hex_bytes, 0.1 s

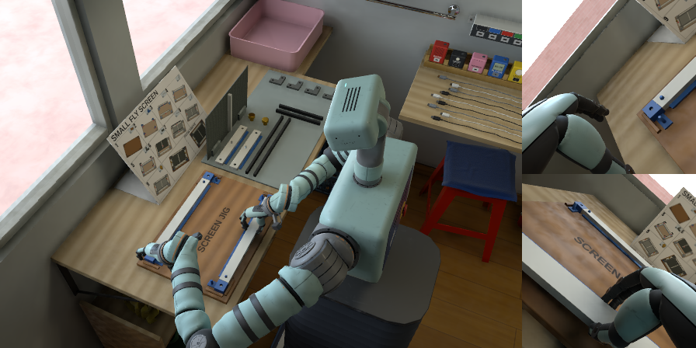R -29 1338 943, -8 99 -12, -92 -3 39, 27, tips 12 20 104, 17 60 106, 4 60 104. L -300 1254 768, -9 99 5, 90 10 -42, 81, tips 13 10 103, 18 -89 104, 3 -90 105. Base. Camera 1384, 0 75 66, 100 0 0

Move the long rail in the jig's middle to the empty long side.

7FA7FF817800800800D7B800800800800800800800800800800800800800800800000800800800800800800800800800800800800
